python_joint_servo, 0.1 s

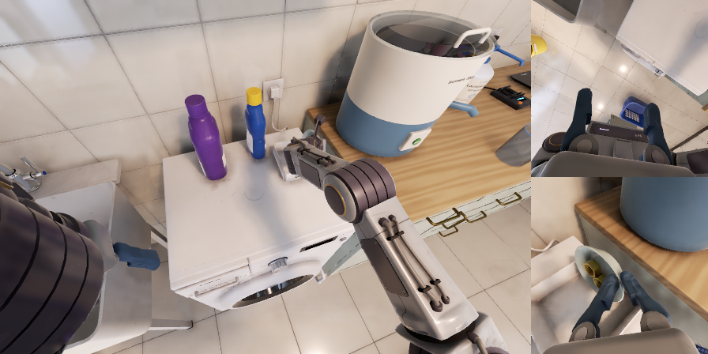R joints 114 8 -8 63 40 -11 12, 545 -490 962, 32 -75 -58, -76 -57 31, 3. L joints 165 -11 31 71 61 -91 -28, 359 80 1218, 0 0 -100, 0 -100 0, 72. Torso joints 454. Base. Camera 220 -41 1488, 49 -33 -81, -57 -82 0
right.servo_j([1.989, 0.143, -0.139, 1.107, 0.698, -0.195, 0.218])
right.gripper.move(0.003)
left.servo_j([2.883, -0.191, 0.549, 1.240, 1.058, -1.596, -0.480])
left.gripper.move(0.072)
torso.move(0.454)
base.move(0.000, 0.000, 0.000)

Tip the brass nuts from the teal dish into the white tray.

right.servo_j([1.889, 0.032, -0.182, 1.051, 0.819, -0.188, 0.239])
right.gripper.move(0.000)
left.servo_j([2.882, -0.190, 0.550, 1.240, 1.059, -1.595, -0.480])
